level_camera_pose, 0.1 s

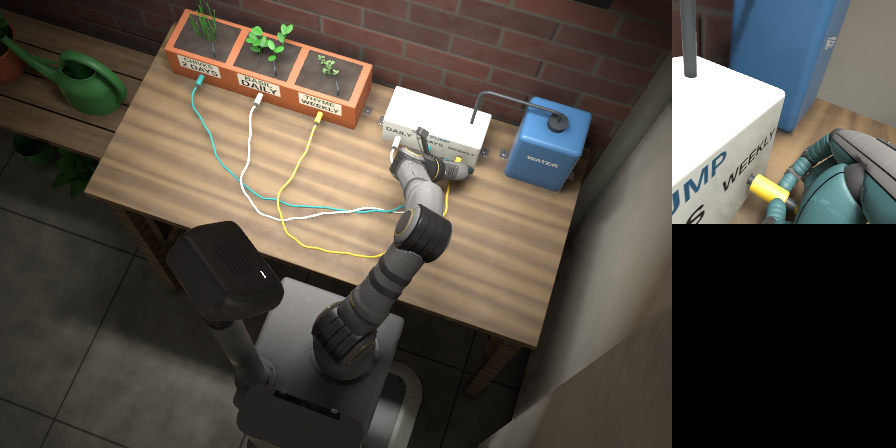R 272 1693 835, 15 86 48, 96 0 -29, 3, tips 15 28 90, 15 48 92, 5 38 53. Base. Camera 2570, -1 93 38, 100 1 0
R568923459515586548596500471003t500500500i500500500m500500500 B500500500

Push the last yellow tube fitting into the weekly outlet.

R568923462515586549596500471000t503519489i504482486m500501500
